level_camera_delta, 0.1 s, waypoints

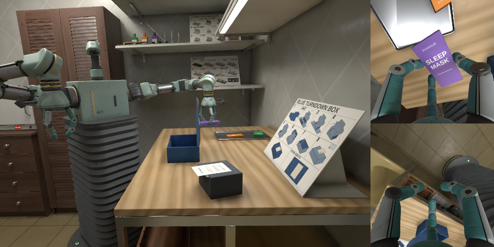R -447 168 729, 0 100 0, -10 0 99, 40, tips 0 -28 146, 24 14 147, -24 14 147. L 140 258 1339, 0 100 0, 18 0 -98, 54, tips 0 54 149, 21 -14 147, -21 -14 147. Base. Camera 1218, -1 20 98, 100 4 0

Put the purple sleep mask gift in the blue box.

R500500500500501501501t500500500i500500500m500500500 L454489485500488501486t500493500i498505499m500504499 B500500500
